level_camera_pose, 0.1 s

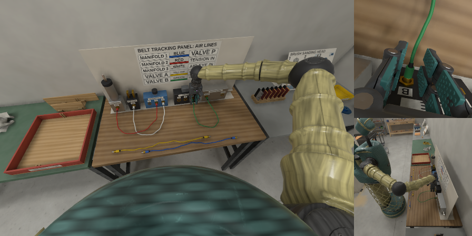R 121 699 686, 0 100 1, -99 0 -11, 28. Base. Head -3 53. Camera 779, 0 80 60, 100 0 0
R530675421500600501401500489028 B500500500 E500500

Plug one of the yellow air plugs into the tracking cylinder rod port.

R532671412500600501400500505038
